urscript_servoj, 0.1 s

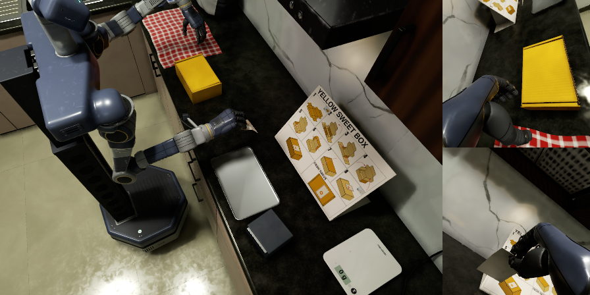R joints 21 -7 1 127 40 -37 -34, 494 -263 191, 79 1 -61, 61 1 79, 0, tips 15 42 123, 21 52 125, 4 53 125, -12 46 121, -28 50 109. L joints 47 72 -51 67 82 -100 -50, 541 298 172, -10 9 -99, -43 89 12, 70, tips 15 -4 124, 21 -89 126, 4 -89 125, -13 -89 122, -27 -91 108. Torso joints 598. Base. Camera 114 -841 1067, 25 48 -84, 89 -46 0
servoj([0.3707, -0.1266, 0.0117, 2.2150, 0.6917, -0.6504, -0.5856]) # right
rq_move(255) # right
set_thumb([0.015, 0.042, 0.123]) # right
set_index([0.021, 0.052, 0.125]) # right
set_middle([0.004, 0.053, 0.125]) # right
set_ring([-0.012, 0.046, 0.121]) # right
set_little([-0.028, 0.050, 0.109]) # right
servoj([0.8236, 1.2579, -0.8935, 1.1636, 1.4362, -1.7385, -0.8674]) # left
rq_move(69) # left
set_thumb([0.015, -0.004, 0.124]) # left
set_index([0.021, -0.089, 0.126]) # left
set_middle([0.004, -0.089, 0.125]) # left
set_ring([-0.013, -0.089, 0.122]) # left
set_little([-0.027, -0.091, 0.108]) # left
set_torso([0.598])
set_base([0.000, 0.000, 0.0000])

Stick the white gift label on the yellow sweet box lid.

servoj([0.2977, -0.1324, -0.1411, 2.2215, 0.3819, -0.5707, -0.3476]) # right
rq_move(254) # right
set_thumb([0.016, 0.054, 0.119]) # right
set_index([0.020, 0.043, 0.121]) # right
set_middle([0.004, 0.049, 0.123]) # right
set_ring([-0.012, 0.047, 0.121]) # right
set_thumb([0.015, -0.005, 0.125]) # left
set_ring([-0.013, -0.090, 0.122]) # left
set_little([-0.028, -0.091, 0.108]) # left
set_base([0.000, 0.000, -0.0002])
